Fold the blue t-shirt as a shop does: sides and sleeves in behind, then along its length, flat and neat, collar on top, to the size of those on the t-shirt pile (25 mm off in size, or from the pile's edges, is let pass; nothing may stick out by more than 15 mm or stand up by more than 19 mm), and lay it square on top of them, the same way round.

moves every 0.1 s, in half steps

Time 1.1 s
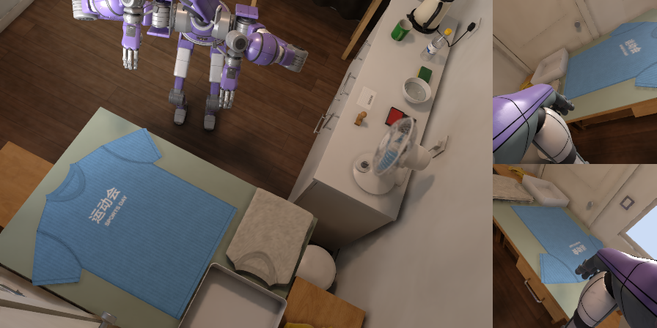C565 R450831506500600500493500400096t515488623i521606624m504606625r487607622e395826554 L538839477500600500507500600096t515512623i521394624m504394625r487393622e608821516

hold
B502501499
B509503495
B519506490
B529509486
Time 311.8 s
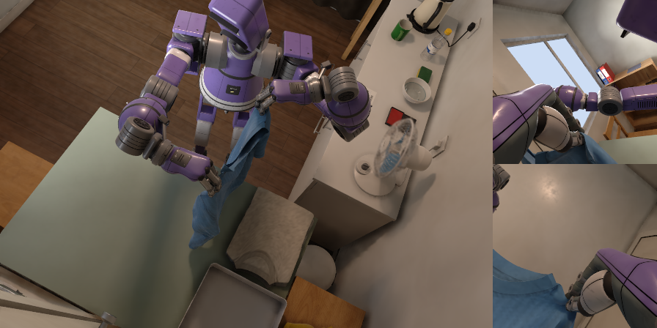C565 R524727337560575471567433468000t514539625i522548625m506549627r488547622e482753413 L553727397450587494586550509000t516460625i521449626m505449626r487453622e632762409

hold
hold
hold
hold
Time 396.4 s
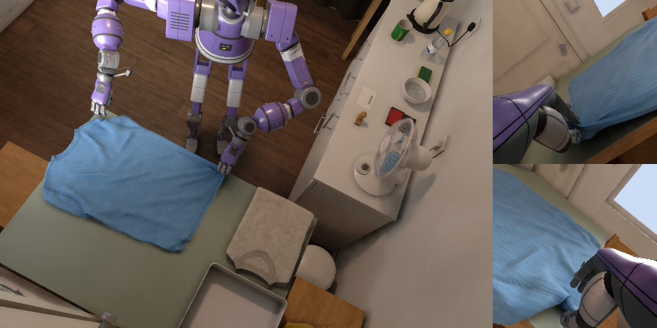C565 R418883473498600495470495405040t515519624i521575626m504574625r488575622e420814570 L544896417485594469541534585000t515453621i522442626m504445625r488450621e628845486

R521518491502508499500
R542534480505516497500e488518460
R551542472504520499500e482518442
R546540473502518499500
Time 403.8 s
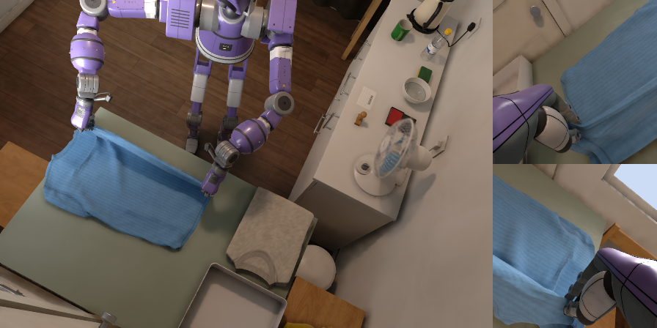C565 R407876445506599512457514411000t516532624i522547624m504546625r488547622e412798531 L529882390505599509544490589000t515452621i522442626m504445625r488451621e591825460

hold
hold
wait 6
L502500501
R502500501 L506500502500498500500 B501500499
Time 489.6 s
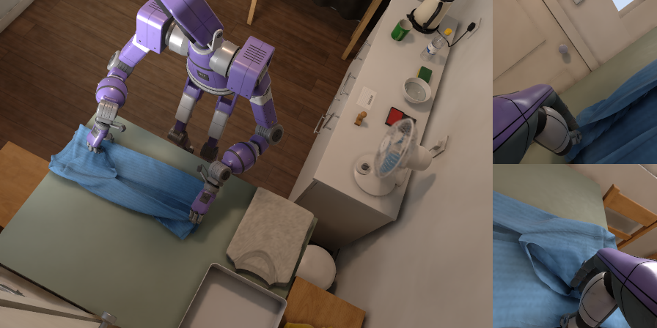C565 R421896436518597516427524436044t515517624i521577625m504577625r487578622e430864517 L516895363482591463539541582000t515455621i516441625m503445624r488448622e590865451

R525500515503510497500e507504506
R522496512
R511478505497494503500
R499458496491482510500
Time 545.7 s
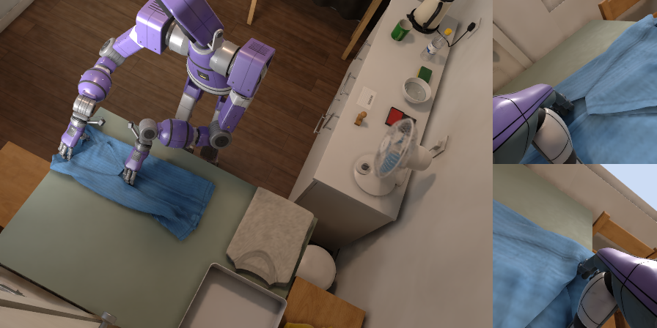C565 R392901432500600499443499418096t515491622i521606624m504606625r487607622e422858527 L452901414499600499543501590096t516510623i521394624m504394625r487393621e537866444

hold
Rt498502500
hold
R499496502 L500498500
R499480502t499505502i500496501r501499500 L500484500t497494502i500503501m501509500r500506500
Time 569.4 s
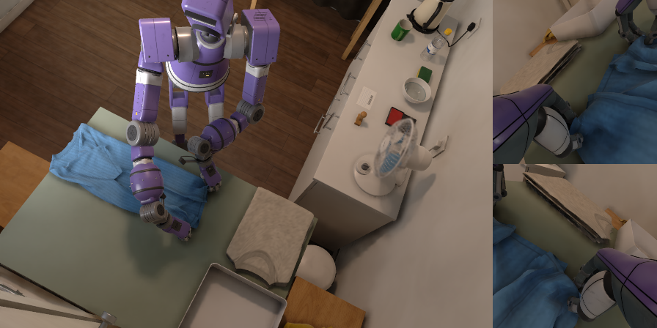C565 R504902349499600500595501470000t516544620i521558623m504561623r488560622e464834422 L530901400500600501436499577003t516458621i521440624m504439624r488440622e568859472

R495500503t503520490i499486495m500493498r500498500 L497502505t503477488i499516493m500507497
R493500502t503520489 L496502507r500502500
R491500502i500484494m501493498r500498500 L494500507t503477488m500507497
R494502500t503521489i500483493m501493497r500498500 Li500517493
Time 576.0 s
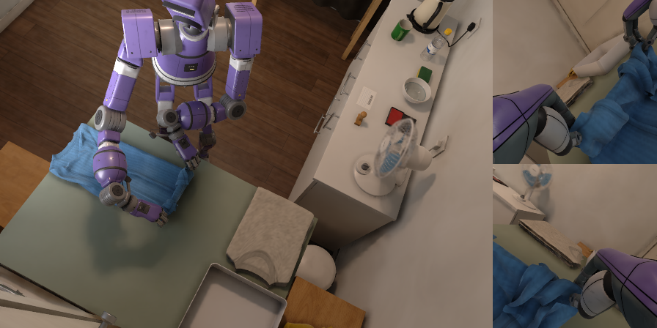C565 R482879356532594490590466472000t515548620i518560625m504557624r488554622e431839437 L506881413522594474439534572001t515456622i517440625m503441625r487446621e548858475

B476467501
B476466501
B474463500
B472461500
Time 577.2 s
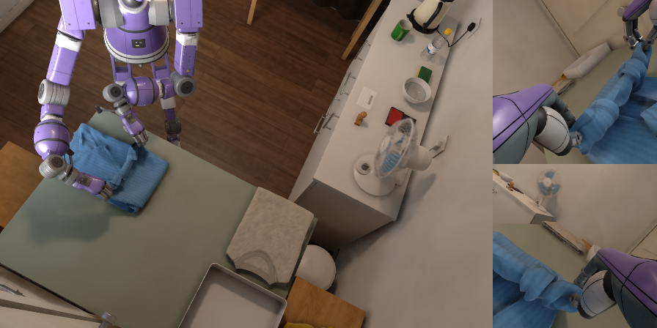C565 R429879379533594490590466472000t515548620i518560625m504557624r488554622e378839459 L452880436522594474439534571001t515456622i517440625m503441625r487446621e494858498

B475465501
B477468501
B480471501
B481474500
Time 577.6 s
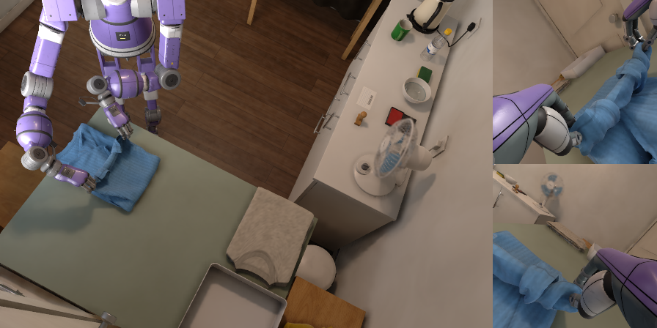C565 R414878386533594490590466472000t515548620i518560625m504557624r488554622e362839466 L437880442522594474439534571001t515456622i517440625m503441625r487446621e478858505

B483476500
B485479500
R500500500 B488482501
B490487500
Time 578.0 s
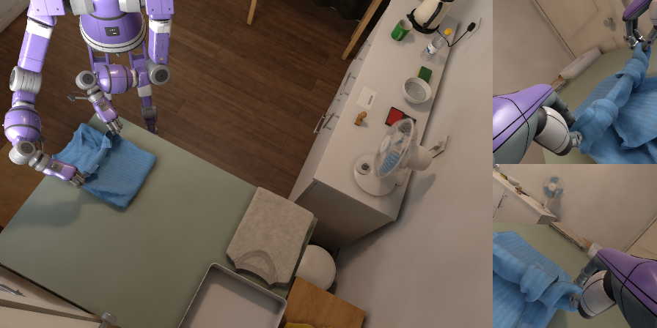C565 R404879390533594490590466472000t515548620i518560625m504557624r488554622e352839470 L427880446522594474439534571001t515456622i517440625m503441625r487446621e468858509

B493490500
B496494500
hold
hold
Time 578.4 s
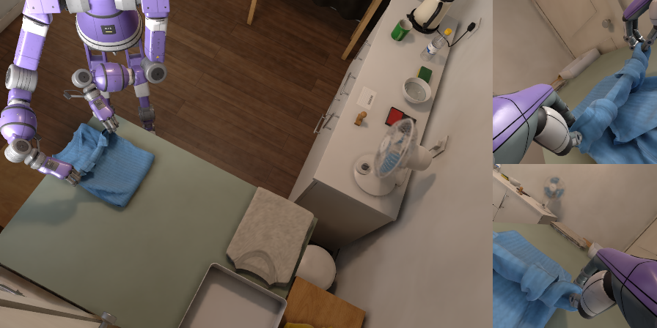C565 R400879391533594490590466472000t515548620i518560625m504557624r488554622e349839471 L424880448522594474439534571001t515456622i517440625m503441625r487446621e465858510

hold
hold
hold
hold
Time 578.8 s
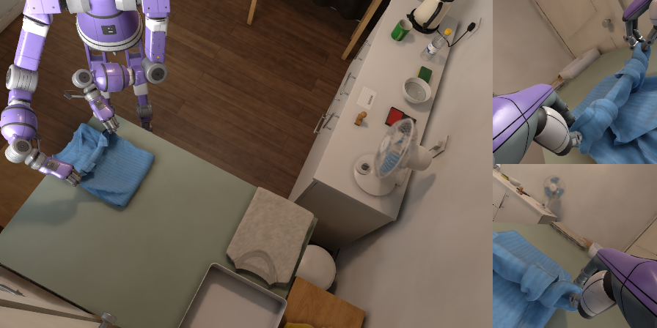C565 R401879391533594490590466472000t515548620i518560625m504557624r488554622e349839471 L424881448522594474439534571001t515456622i517440625m503441625r487446621e465858510

hold
hold
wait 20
R488506505499500498500 L488506505499500498500
R479514511498502493500 L477512510497500497500
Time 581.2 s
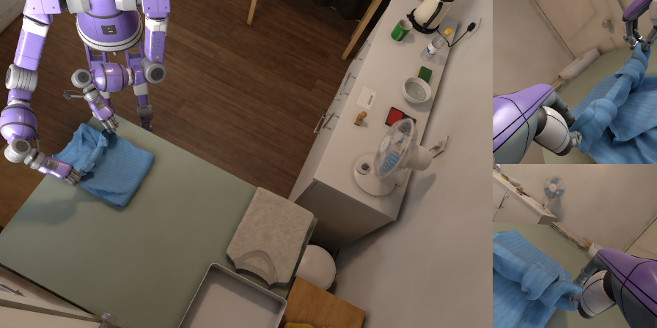C565 R399879392534594489589465472000t515548620i518560625m504557624r488554622e349839471 L423881448523594473439535571001t515456622i517440625m503441625r487446621e464858510

R472518513498502491500 L470514513495502497500
R472518513498500491500 L470514513495502497500
R474518514498500493500 L470514513495502495500
R474518514498502493500 L472514511495500495500
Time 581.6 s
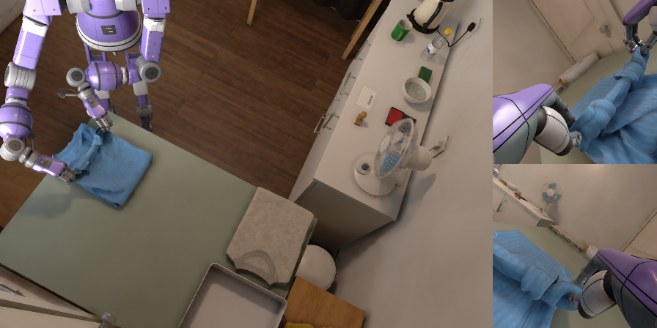C565 R394883394539591487587459472000t515548620i518560625m504557624r488554622e346842475 L416884451526592470441540570001t515456622i517439625m503441625r487446621e459858512

R474520512498502493500 L474518512495500497500
R476524512498500491500 L477522510495500497500
R479526511498500491500 L477524510495500497500
R479526511498500493500 L477524509495500497500
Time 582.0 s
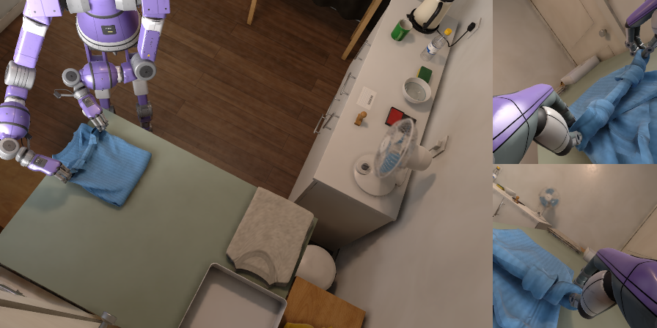C565 R389888397544589486584454473000t515548620i518560625m504557624r488554622e344844478 L412889453529590466442544568001t515456622i517439625m503441625r487446621e454859514

R479526511498500493500 L477524509497500497500
R480524511498500493500 L479522509497502497500
R488516507 L488514507
R495506503 L495506503498500499500
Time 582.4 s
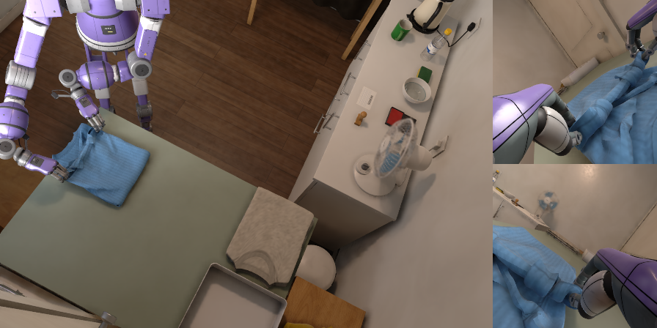C565 R386892399547587484582450473000t515548620i518560625m504557624r488554622e344845480 L408892454530588464443547568001t515456622i517439625m503441625r487446621e450859516

hold
hold
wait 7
L502500501 B500499500
R502500499 L504500499 B499498501
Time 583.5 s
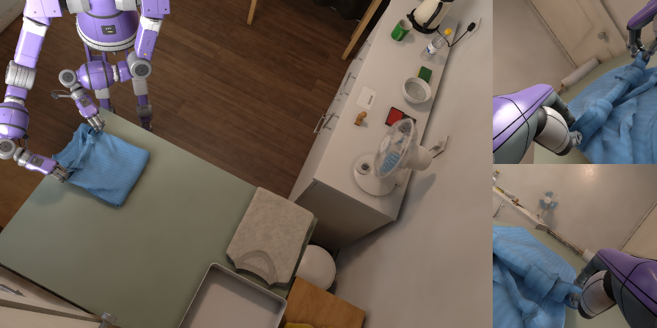C565 R386892398547587485583450473000t515548620i518560625m504557624r488554622e344845480 L408892454530588464443547567001t515456622i517439625m503441625r487446621e450859516

L504500499 B498497502
R504500499 L505500497500502500500 B498496503
R506500500 L507500498 B497494503
R509500498500502500500 L509500496 B497493503
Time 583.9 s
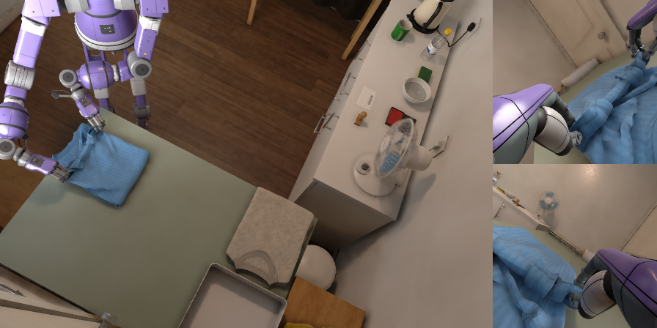C565 R386892398547587485583450474000t515548620i518560625m504557624r488554622e343845479 L408892454530588464443547568001t515456622i517439625m503441625r487446621e450859516

R509500498 L511500497e515498491 B496492504
R509500498501502498500 L513500497500502500500e517500492 B496491505
R511500497 L516500496 B495490505
R511500497500502500500 L516500496500502500500 B495490505
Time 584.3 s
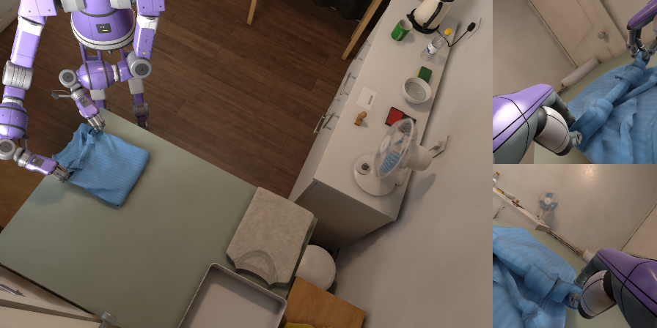C565 R386892398548587485582450474000t515548620i518560625m504557624r488554622e341846479 L408893454530588464443547567001t515456622i517439625m503441625r487446621e449859517

R511500497500504500500 L516498494500502500500 B495489506
R513500497 L518500494500502500500 B494488507
R514500495500502500500 L518500494500504500500 B494487507
R514500495498502499500 L520500495 B493487507
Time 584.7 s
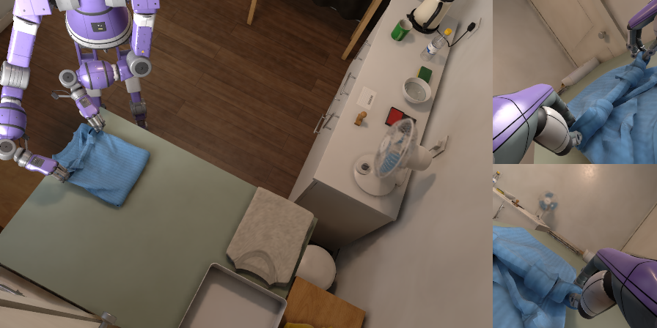C565 R386892398548587485582450473000t515548620i518560625m504557624r488554622e338847479 L408892454530588464443547567001t515456622i517439625m503441625r487446621e449860519

R516500496498504499500 L520500493500502500500 B493486507
R517500496500504500500 L522500493500502500500 B493485508
R516500496 L522500493500504500500 B493485508
R514500495500504500500 L522500493 B493485508
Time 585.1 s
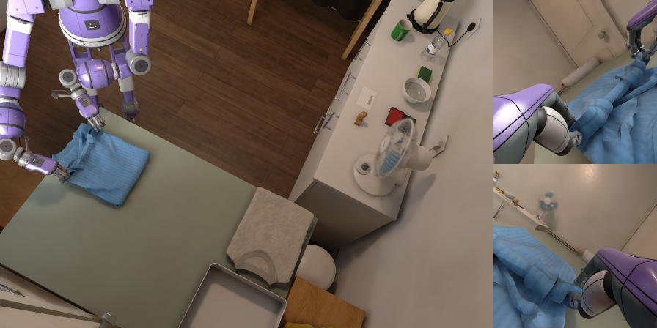C565 R386892398548586485582450474000t515548620i518560625m504557624r488554622e335847479 L408892454530588464443547567001t515456622i517439625m503441625r487446621e448860521

R518500494 L525500492500504500500 B492484508
R517500496500504500500 L522500493 B492484508
R516500496 L522500493501502498500 B492484508
R517500496500504500500 L523500491500504500500 B493484508
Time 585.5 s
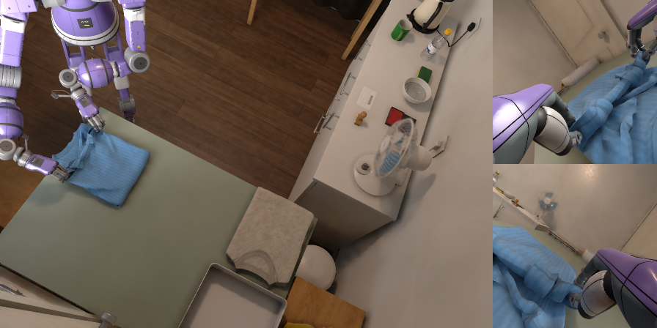C565 R386892399548587485582450473000t515548620i518560625m504557624r488554622e331848479 L408892454531588464443547567001t515456622i517439625m503441625r487446621e446860524

R520500493 L525500490500504500500e530494495 B493484509
R518500494500502500500 L525500492 B493484509
R516500496500502500500 L522500493500502500500 B492485508
R516500496500504500500 L522500495500504500500 B492485508
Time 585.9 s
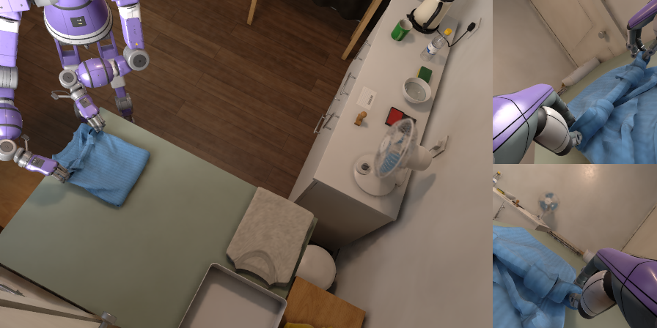C565 R386892398548587485583450474000t515548620i518560625m504557624r488554622e327848478 L409892454531588465443547567001t515456622i517439625m503441625r487446621e445859526

R516500496500504500500 L522500495 B493485508
R516498496500504500500 L522500493500502500500 B493486508
R514500493 L521500491500504500500 B493486507
R513500497500502500500 L520500493 B494487506
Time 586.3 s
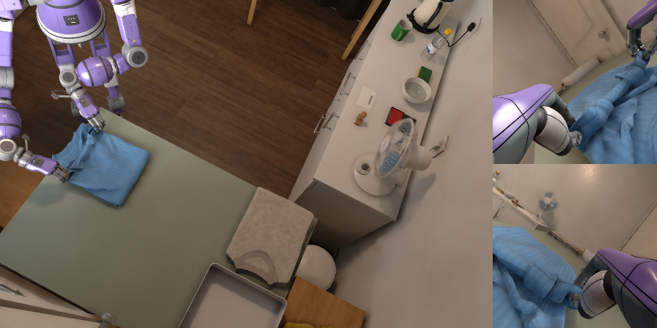C565 R386892398548587485582450473000t515548620i518560625m504557624r488554622e324848478 L408892454530588464443547568001t515456622i517439625m503441625r487446621e443858529

R515498498498502499500 L520500495500502500500 B494487506
R513500497500502500500 L516500494500502500500 B495489506
R511500497500502500500 L516500496500502500500 B495490506
R511500497500502500500 L515500498500502500500 B495490505
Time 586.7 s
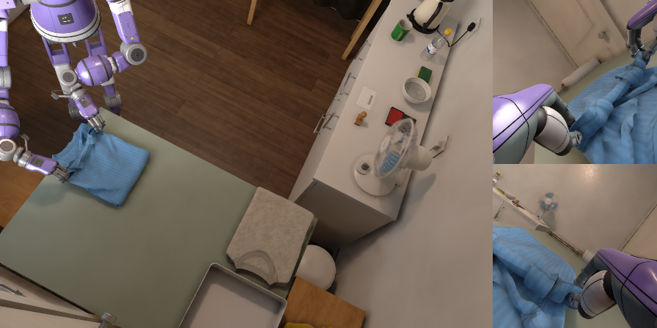C565 R386892398548587485582450474000t515548620i518560625m504557624r488554622e322849477 L409892454531588464443547567001t515456622i517439625m503441625r487446621e442858531

R511500499500502500500 L513500497500502500500 B496491505
R507500498500502500500 L509500496 B496492504
R507502498 L509500496 B497493504
R507502498500502500500 L511500497500502500500 B497494503
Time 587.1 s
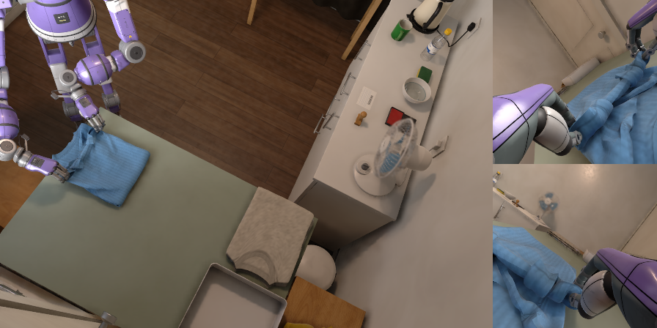C565 R386892398548587485582450474000t515548620i518560625m504557624r488554622e320849477 L408892454531588465443547567001t515456622i517439625m503441625r487446621e440857533

R504500499 L507500498 B498496503
R504500499 L506500500 B498497502
L504500499 B499497501
R502500499
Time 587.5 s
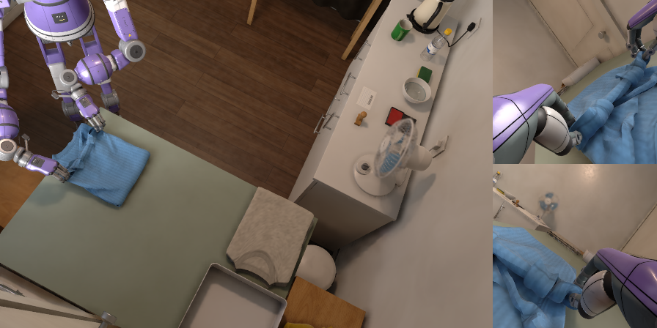C565 R387892398548587485582450474000t515548620i518560625m504557624r488554622e319849476 L409892454531588464443547567001t515456622i517439625m503441625r487446621e440857534

hold
R502500501
hold
hold
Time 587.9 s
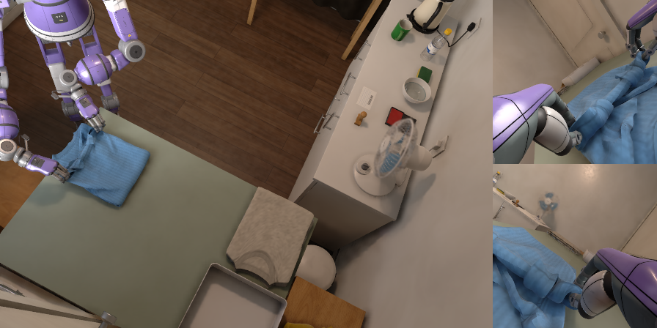C565 R387892398548587485582450474000t515548620i518560625m504557624r488554622e319849476 L409892454531588465443547567001t515456622i517439625m503441625r487446621e440857534

hold
hold
hold
R504506507502500509500 L506506502505500503500
R505514512506502518500 L510512503508502508500
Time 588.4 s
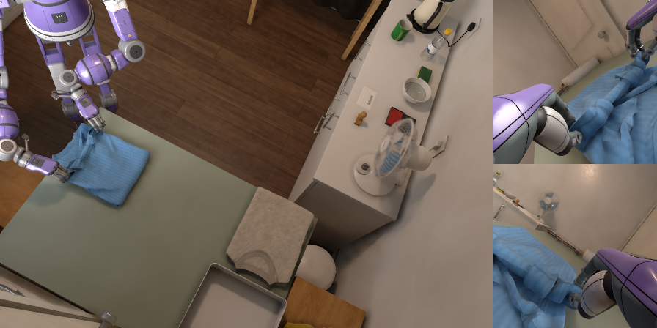C565 R387892399546588486583452473000t515548620i518560625m504557624r488554622e319849476 L409893454530589466443546568001t515456622i517439625m503441625r487446621e440857534

R503516511508502525500 L507514504513502512500
R501514504509502523500 L501514502517500515500
R496508501506500516500t503513494i502485495m500496498r500502500 L498510501513500512500t503483492i503517494m501507497r500498500
R496504501503500511500t501497501i502494498m500501500r500505500 L495504503510500509500t501498499i504508497m501502499r500495500
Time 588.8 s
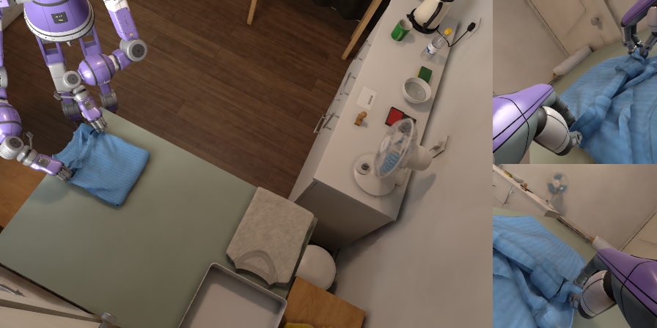C565 R386896400532594490589466470000t515548620i519560625m504557624r488555622e318847475 L409896454521594474439533572001t515456622i517439625m503441625r487446621e441857535

R495502503503500511500t500483504i502503500m500507501r500509500 L497500505511500507500t500513502i503497499m501495500r500491500
R495500503503500513500t499484504i501501500m500505501r500505500 L497498505510500509500t499511503i502500500m501498501r500495500
R496498501505500514500t499479504i501508501m500509502r500508500 L497498503510500509500t498517502i501493500m500492500r500492500
R496498501505500514500t500492502i500503501m500503501r500503500 L497500503510500509500t499508501i501497501m500497500r500496500
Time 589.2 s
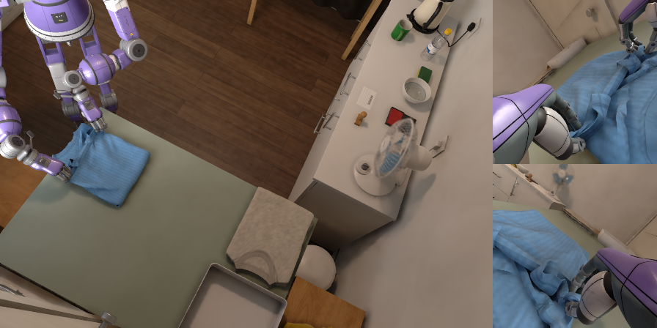C565 R385896401523597492592475470016t515532624i521562625m504563625r488562622e318846474 L408896456516597481438524574016t515468624i521438625m504437626r487438621e442857534

R496498501503500511500t500492500i500507500m500507500r500507500 L498498501508500508500t500508500i500493500m500493500r500492500
R496500501503500511500r500505500 L497500503509500506500m500496500
R491500504504500509500 L493500504509498506500
R486500507504500509500t500499500m500501500 L484500506509494506500t500501500
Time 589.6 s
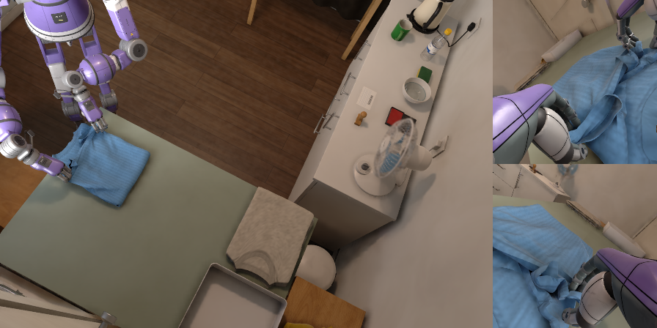C565 R384896401516599495594484469030t515524624i521569625m504569625r488569622e317845472 L407896457511599488436516575030t515476624i521431625m504431625r487430621e441856534

R483502508503500511500 L480502507509492506500
R483500510503502511500 L480502507508492508500e484500490
R483502510504502509500 L481502508508494508500
R483502510504502509500 L482500506508494508500
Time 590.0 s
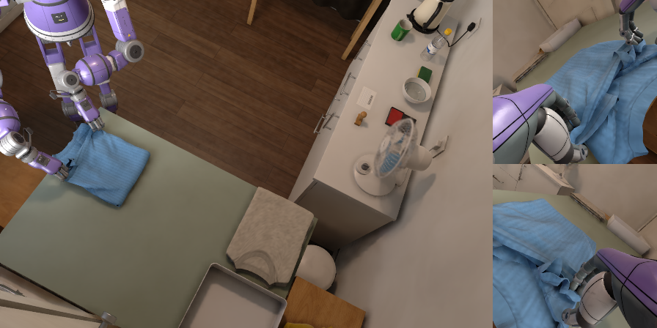C565 R380896403508600497594491468030t515524624i521569625m504569625r488570622e315844473 L403896458505600494432508573030t515476624i521431625m504431625r487430621e438857532

R483502510503500511500 L481502508509494506500
R483500508503500511500 L481500508509492506500
R483500508505502512500 L481498508506492508500
R483498508504502509500 L482498506506494508500
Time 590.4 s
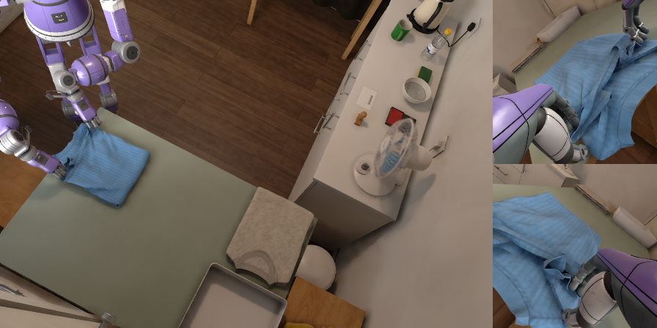C565 R376896405500600500594500467030t515524624i521569625m504569625r488570622e313844472 L399896460500600500428500569030t515476624i521431625m504431625r487430621e434858531

R483496508504502509500 L482498506508494508500
R483498510504502509500 L481498508508494508500
R483498508503500511500 L482498506506494508500
R485500509503500511500 L484498506507494506500
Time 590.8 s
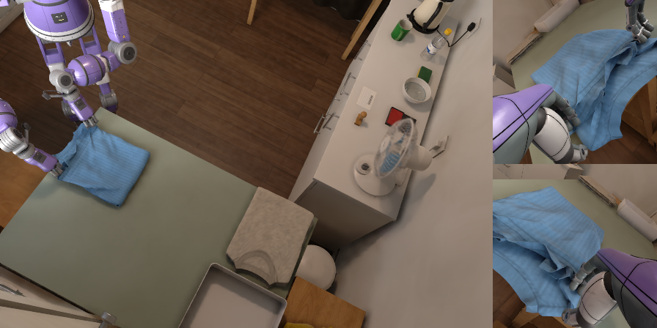C565 R372896407493600502594508466030t515524624i521569625m504569625r488570622e311843472 L395896462494600505425492566030t515476624i521431625m504431625r487430621e430858530

R493498504 L491498504505496505500
L496500501501498502500
R498500499
hold
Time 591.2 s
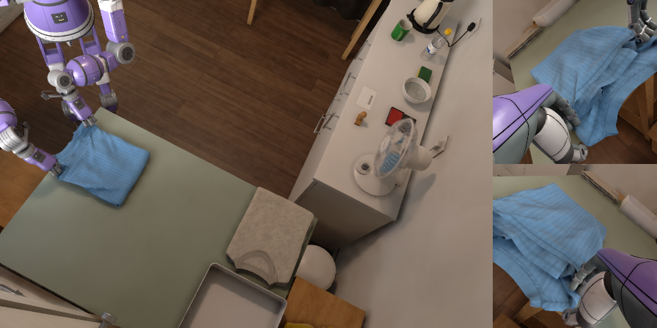C565 R371896408490599503593510466030t515524624i521569625m504569625r488570622e310843472 L393896462492599507424489564030t515476624i521431625m504431625r487430621e428858530

hold
R499492502 L499490502
R498482501502500501500 L498482501
R498478501 L498478501
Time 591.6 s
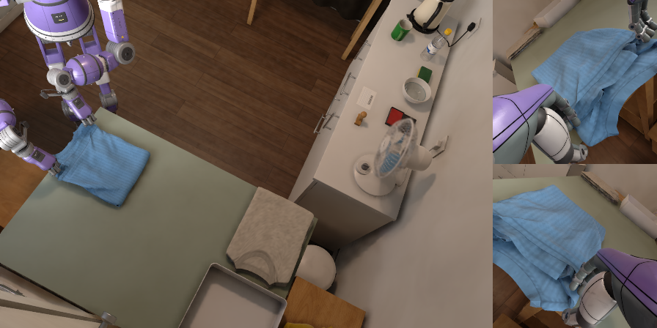C565 R370893408490599504593511466030t515524624i521569625m504569625r488570622e310842472 L393893462492599507424490564030t515476624i521431625m504431625r487430621e428858530

R498478501501500498500t500498500i500502500m500502500r500502500 L498478499t500501500i500498500m500498500r500499500
R506478502498500493500 L504478493497502495500
R515476500495498488500t500497500i500503500m500503500r500503500 L510476484492504490500t500503500i500497500m500497500r500497500
R521476499495496486500 L514474479488506489500
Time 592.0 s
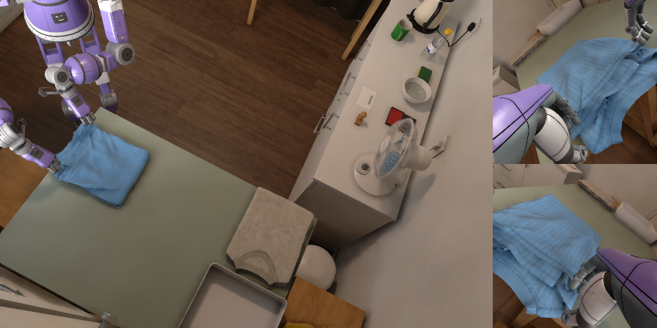C565 R372888408496600501594505467034t515522624i521572625m504572625r488572622e308842472 L394888460497600503425495566034t515478624i521428625m504428625r487428621e429857528

R521474497496496484500t500497500i500503500m500502500r500502500 L516474477488508489500t500503500i500498500m500498500r500497500
R523474500496496484500m500502500r500502500 L516476479488508489500t500503500i500498500m500498500e517486482
R521476499495498486500 L513478481490506489500
R513484499496498491500 L507484487494504492500
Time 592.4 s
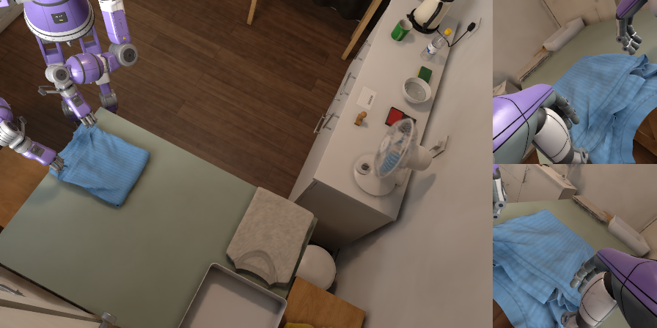C565 R377883408506600498595494469039t515520624i521574625m504574625r488574622e308843473 L398883456504600496428506569040t515481624i521426625m504426625r487426621e432855525

L503494495
hold
hold
R500502500t500497500i500503500m500503500r500503500 L500502500500498500500t500502500i500497500m500497500r501497500
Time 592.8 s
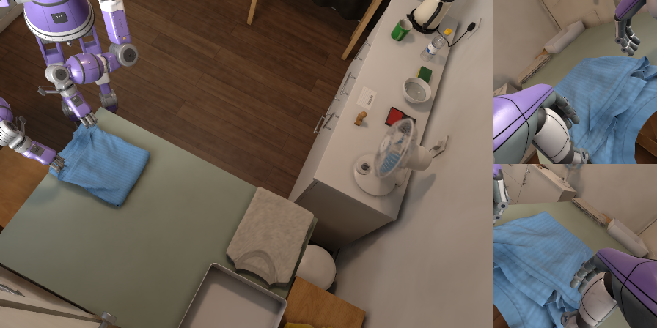C565 R377883408507600498595493469039t515520624i521574625m504574625r488575622e308843473 L398883455505600495429507570040t515481624i521426625m504426625r487426621e432854524

R501504502501500498500t500492500i500508500m500508500r500508500 L498502499500496500500t500508500i500492500m500492500r501491500
Rt500487500i500513500m500513500r500513500 L498504499498496499500t501513500i500487500m500487500r500486500
R501504502499500498500t501483500i500516500m500516500r500516500 L498504499499496498500t501517500i500484500m500484500r500483500
R501504502t501482500i500515500m500518500r500518500 L498506499499496498500t500518500i500484500m500482500r500483500
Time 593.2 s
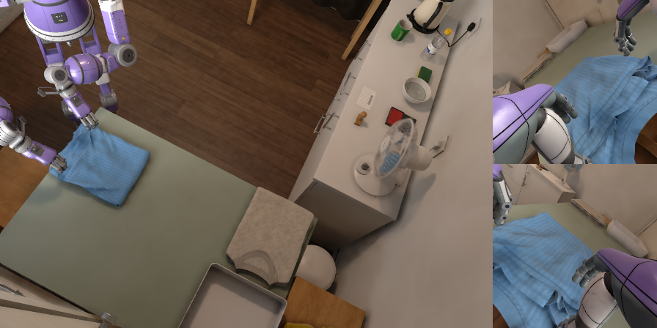C565 R377884408508600498595492469064t515508625i521587625m504587625r488587622e308843473 L398884455506600495427508568065t515493625i521413626m504413625r487412622e431855524

R501506504499500498500t501483499i500515500m500518500r500518500 L496506499499496498500t500517499i500485500m500482500r500483500
R501506504t500486499i500511500m500514500r500511500 L498506501499494498500t500514499i500489500m500486500r500489500
R501506504499500498500r500508499 L498506501499494498500i500493499r500493500
R501506502499500496500i500504499 L498506499498494499500t500503499i500496499r500496500
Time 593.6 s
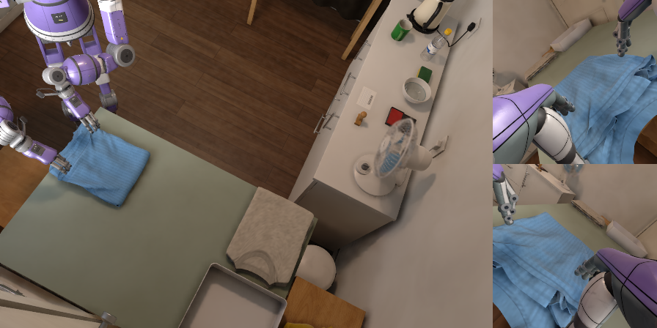C565 R378885409510599497595490470096t515489623i521603625m504606625r488605622e307844475 L397885455508599494424510564096t515512623i521397625m504394626r488395622e430855524

R501506502 L498506499498494499500
R501506504 L498506499499494498500r500499500
R501506504499500498500 L496506499499494498500
R501506504 L496506499497494497500
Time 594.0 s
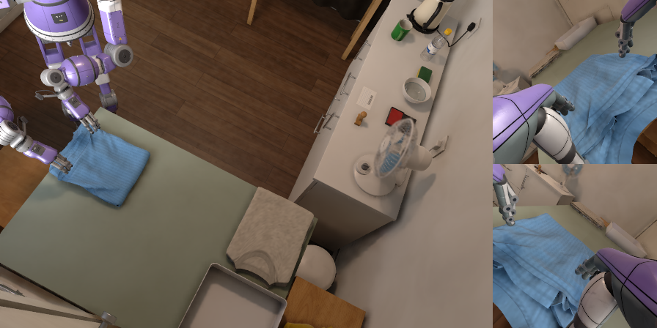C565 R378886410512599496594488469096t515488623i521605624m504606625r488607621e307845476 L397886455510599493421512561096t515512623i521396625m504394625r487393622e428855524

R501506502499500498500 L498506499497494497500
R501506502499500498500 L498506499499496498500
R501506504 L498506499499496498500
R501504504501500498500 L498506499499496498500
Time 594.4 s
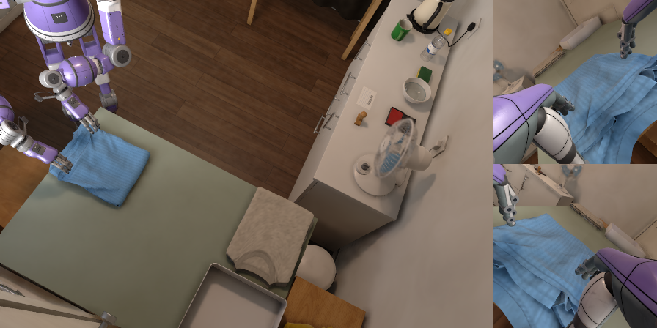C565 R378887410513599496594486470096t515488623i521605624m504606625r488607621e306846477 L396888455512599492420515558096t515512623i521396625m504394625r487393622e426856524

R501504502501500496500 L498506499499496498500
R501504502 L498504499500496500500
R499506502499500498500 L498506499500496500500
R500516500 L500516500
